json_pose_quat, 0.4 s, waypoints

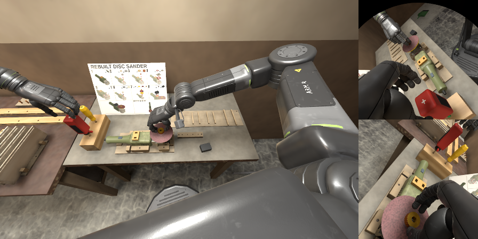R 386 -32 141, 0 0 -100, 28 96 0, 32, tips 15 23 124, 23 70 126, 6 70 125, -10 40 66, -22 39 59. L 494 319 251, 0 0 -100, 35 94 0, 62, tips 15 -8 124, 21 -85 125, 4 -86 125, -12 -86 122, -28 -88 109. Base. Head -17 53. Camera 66 -21 641, 56 -18 -81, -30 -95 0
{"right": {"position": [0.386, -0.032, 0.141], "rotation": [0.002, 0.144, 0.990, 0.000], "gripper": 0.032, "thumb": [0.015, 0.023, 0.124], "index": [0.023, 0.070, 0.126], "middle": [0.006, 0.070, 0.125], "ring": [-0.010, 0.040, 0.066], "little": [-0.022, 0.039, 0.059]}, "left": {"position": [0.494, 0.319, 0.251], "rotation": [0.002, 0.177, 0.984, -0.001], "gripper": 0.062, "thumb": [0.015, -0.008, 0.124], "index": [0.021, -0.085, 0.125], "middle": [0.004, -0.086, 0.125], "ring": [-0.012, -0.086, 0.122], "little": [-0.028, -0.088, 0.109]}, "base": [0.000, 0.000, 0.000], "head": [-0.304, 0.933]}

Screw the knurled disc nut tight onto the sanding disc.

{"right": {"position": [0.386, -0.031, 0.139], "rotation": [-0.002, -0.065, 0.998, -0.001], "thumb": [0.015, 0.024, 0.124], "little": [-0.021, 0.039, 0.058]}, "left": {"thumb": [0.016, -0.008, 0.124], "index": [0.021, -0.086, 0.125], "little": [-0.028, -0.087, 0.109]}}
